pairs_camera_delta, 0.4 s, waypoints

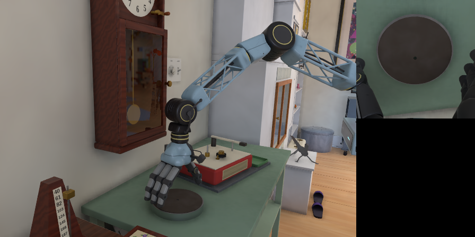R -1 248 926, -3 98 18, -68 11 -72, 152, tips 0 -111 164, 30 109 166, 0 109 166, -30 109 166. Camera 1220, 2 -98 -19

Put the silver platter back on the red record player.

position x=+0 y=+39 z=+7 rotation rx=-0.9 ry=-0.1 rz=+0.4 thumb thumb_x=+0 thumb_y=+0 thumb_z=+0 index index_x=+0 index_y=+0 index_z=+0 middle middle_x=+0 middle_y=+0 middle_z=+0 ring ring_x=+0 ring_y=+0 ring_z=+0
